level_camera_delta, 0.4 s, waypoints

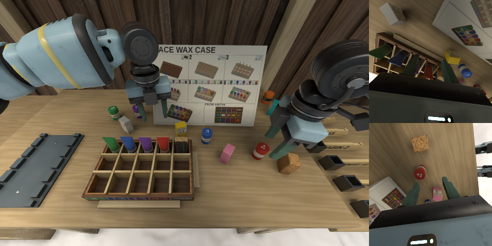R 239 302 203, -4 100 1, -23 0 -97, 57. L -97 299 312, 0 100 -1, 96 1 27, 55. Base. Head 0 47. Camera 423, 0 73 68, 100 0 0

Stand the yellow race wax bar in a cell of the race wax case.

R586523488498507495500 L583525514500493501500
